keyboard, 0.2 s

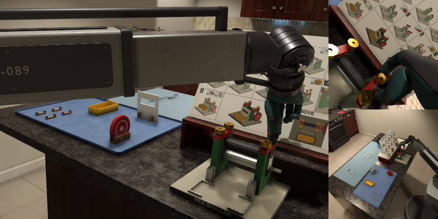R 270 235 647, 11 99 0, 36 -4 93, 40, tips 15 20 122, 24 75 123, 6 76 123, -9 30 75, -18 30 67. Base. Camera 381, 2 29 96, 100 -7 0

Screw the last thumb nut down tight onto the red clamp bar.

> d2 w2 j1 x1 ring 0 0 1 little 1 1 1
